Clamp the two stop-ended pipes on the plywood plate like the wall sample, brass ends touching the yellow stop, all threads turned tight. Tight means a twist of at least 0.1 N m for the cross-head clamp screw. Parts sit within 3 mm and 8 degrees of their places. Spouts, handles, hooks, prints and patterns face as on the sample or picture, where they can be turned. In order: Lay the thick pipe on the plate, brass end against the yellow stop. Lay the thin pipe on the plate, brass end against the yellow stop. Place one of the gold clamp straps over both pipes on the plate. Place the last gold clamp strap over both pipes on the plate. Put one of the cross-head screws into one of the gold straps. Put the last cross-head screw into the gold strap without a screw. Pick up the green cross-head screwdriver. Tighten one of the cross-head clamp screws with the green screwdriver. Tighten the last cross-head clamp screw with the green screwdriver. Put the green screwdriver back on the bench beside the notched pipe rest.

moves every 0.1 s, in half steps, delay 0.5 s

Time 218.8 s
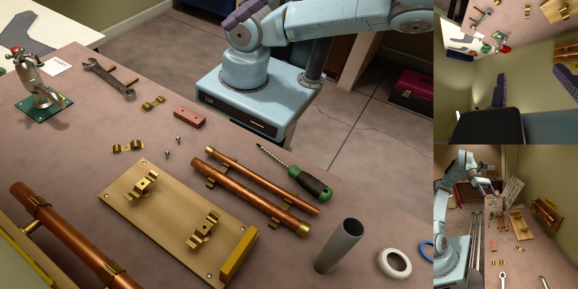C549 R502551383427568507519530406072e604560401

hold
R501486497502498499500
R500466496504496498497
R504476489508488494500
R506510480513478490497
R508534473518472486500
R507542471518472486500
R509542470516470486500
R509542472516468486495
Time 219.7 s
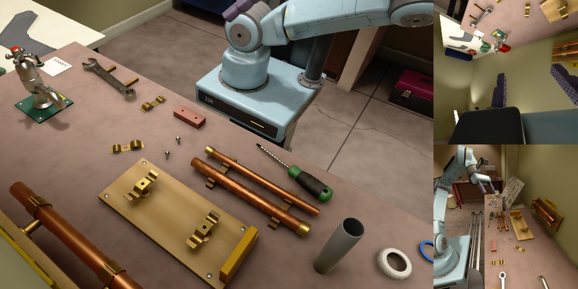C549 R502546382428569507521532408069e603557402

R509542472516468486500
R509542472515468489500
R509542470515468489500
R509542472514468487495
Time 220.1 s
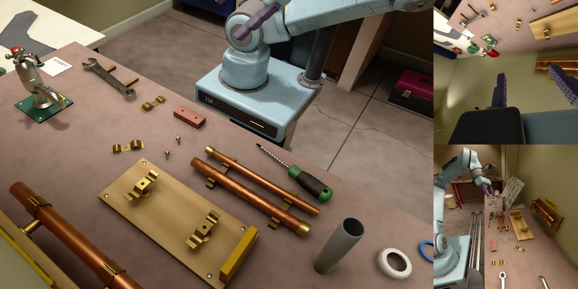C549 R504554376434575502543540419066e603551407

R509542470512466488500
R509540472511466491500e482466519
R509540472509466491500
R509540472509466491495
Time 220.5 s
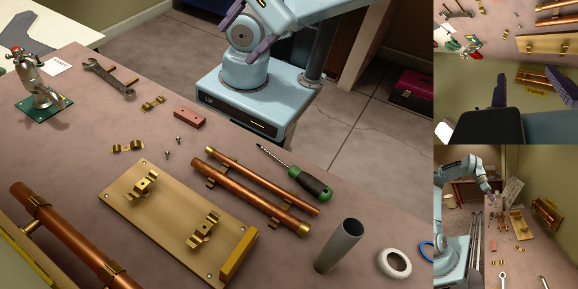C549 R506563370442581496565543437061e602546411

R509540472509464491500
R508540473508464492500
R508540473506464493500
R509540470506464493495
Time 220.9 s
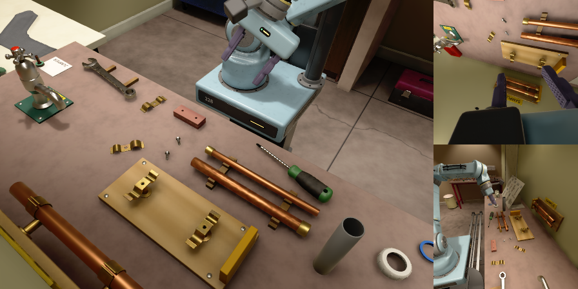C549 R508572363451586491582542461056e599540415

R509540470506464493500
R509540472506464493497
R509540472504464494500
R509540472503464497500
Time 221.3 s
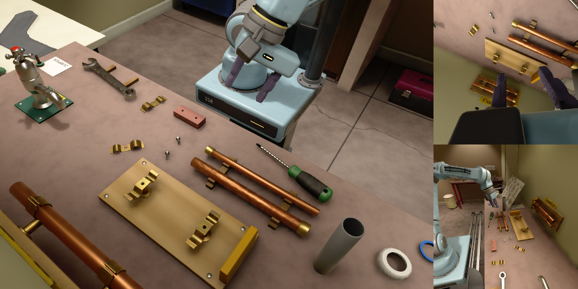C549 R509581357459590484591539487051e594533417

R508540473501462497500
R508540473500462496495
R509538472500464496500e446474487
R509538472499464498500e448478486
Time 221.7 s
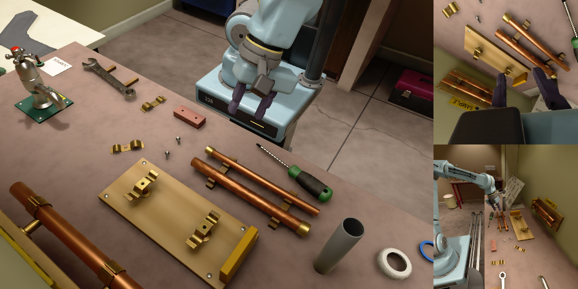C549 R511590350469593479593534515043e586527416

R509538472497462499500e448484482
R509540470497462499495e448488477
R509538470497464499500e449490474
R509538472496464500500
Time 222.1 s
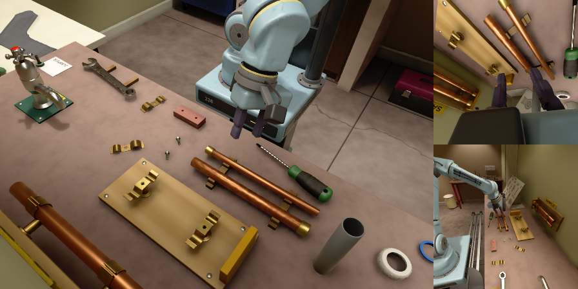C549 R513600344479594473586531541038e577522414

R505538478496470500500
R504540485497478499500
R503530492498488501500
R501514497
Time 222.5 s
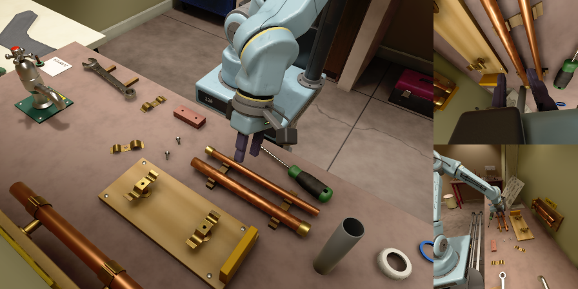C549 R515609337488594467571531563033e566518410

hold
R500500500
hold
R501508497
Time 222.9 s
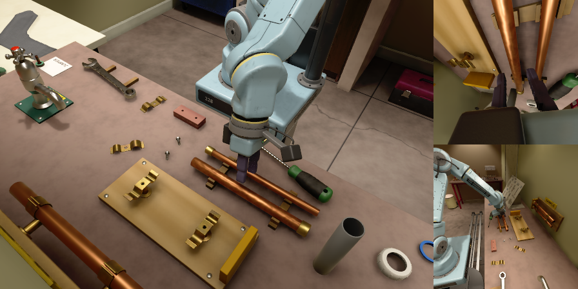C549 R516617333496593463557533575033e557518403

R501520493500500500497e512516482
R503530488e522528471
R504536485500498500494e527536466
R503534488e520530471
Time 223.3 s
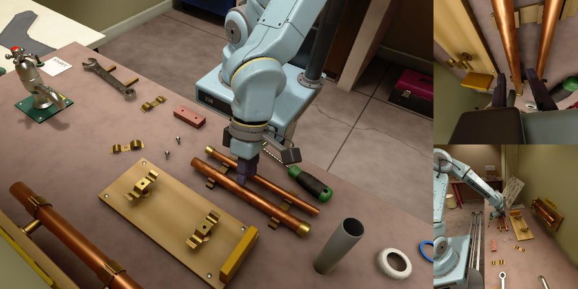C549 R516618333495593463556533576033e556518402

R504524494
R502514499
R500506500
hold
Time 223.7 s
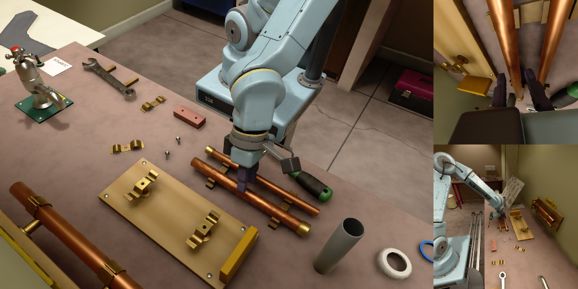C549 R517623331495593463556533576028e559522399

R500500500500500500486
hold
hold
hold
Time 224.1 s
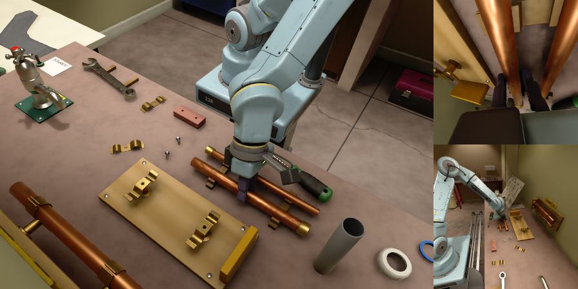C549 R517628330496593463556533576026e561526394

hold
hold
hold
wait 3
R500480500
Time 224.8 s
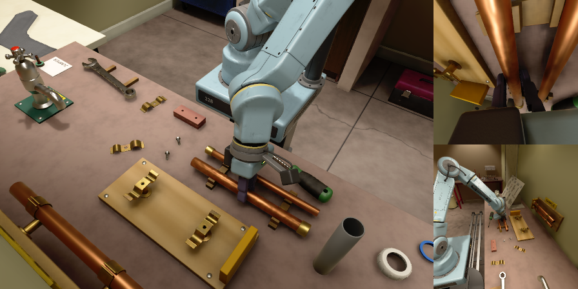C549 R517628330496593463556533576021e561526394

R495456498
R476436491498500501500
R453432484
R430448474496500502500e461492491
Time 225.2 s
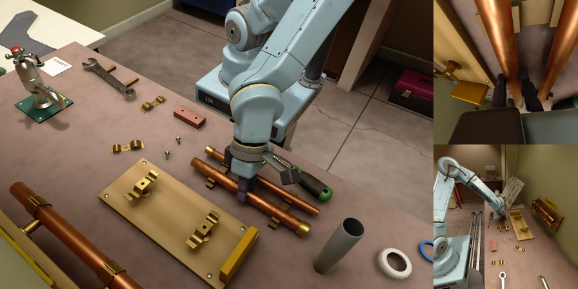C549 R517628330496593463556533576021e561526394

R416474468495500502500e448504471
R408492464495500502500e443514460
R408498464495500504500e443518455
R407498467495502504500e442522458
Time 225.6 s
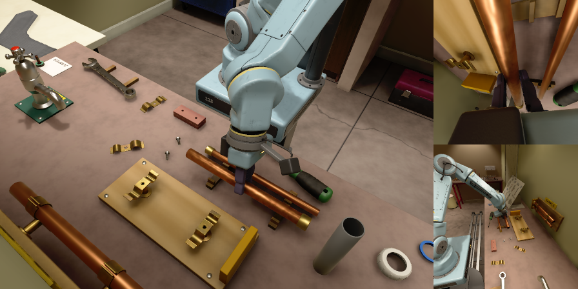C549 R514618328495592462555534576021e561524397

R412502469495502502500
R437516477
R468526486
R489520496e496516482
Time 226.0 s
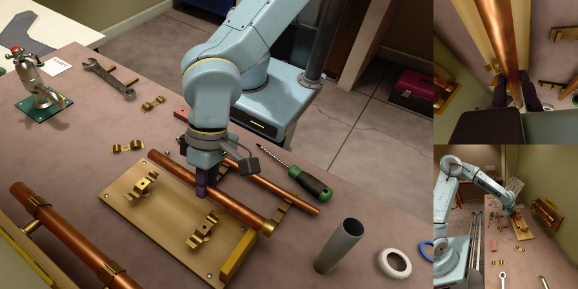C549 R495613321493591460555537575021e551524392

hold
hold
hold
R502508499
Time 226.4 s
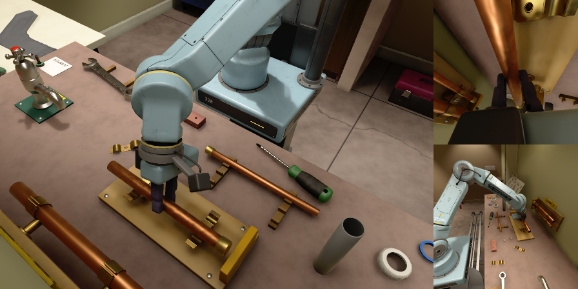C549 R479615316491590458554540574021e540530383

R505518498e510516487
R508518494e517520484
R510510493e517518488
R510504493
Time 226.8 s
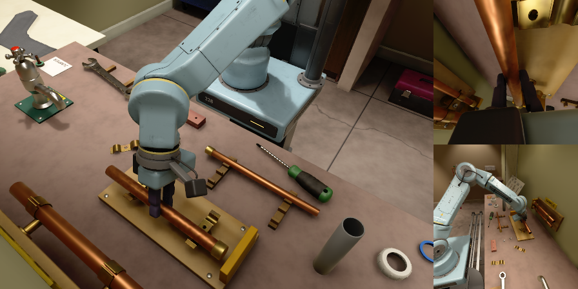C549 R478617315491590457554540574021e539532381

R510502493500498500510
R508500492500498500507
R504500494
hold
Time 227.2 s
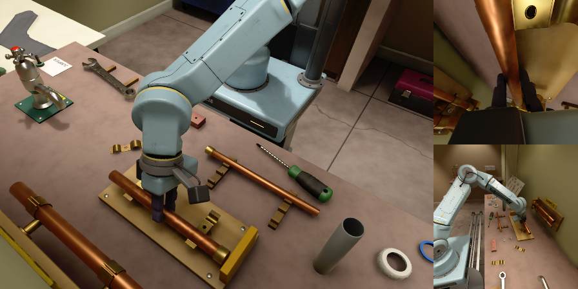C549 R479620314491590457555540574021e541535379

hold
hold
hold
hold
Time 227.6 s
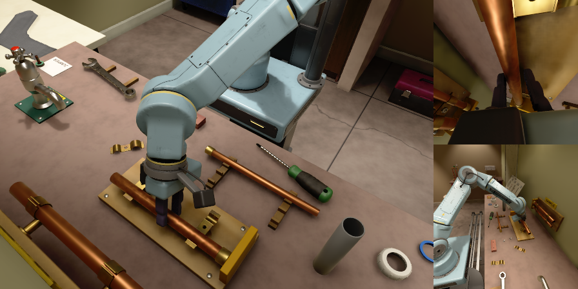C549 R481621313492590457554540574028e543536378

R500478511
R509458525
R542468540503502503500
R577492549511504504497
R592502553512504503497e580480547
R592506555511504506500e580484552
R593506557511506506500
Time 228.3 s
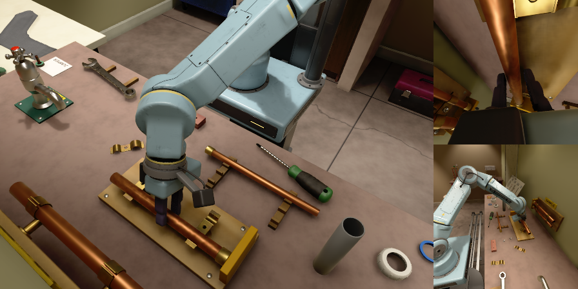C549 R481619314492590457554540574028e543535379

R594506554513506505500
R592506555513504505500
R589508552511504504500
R566516541508504503500
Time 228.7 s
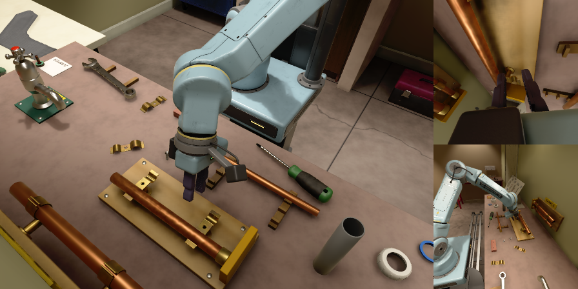C549 R494615324489592463555537575025e556529388

R542524525506502504500
R519518509
R505506502502500499500
hold
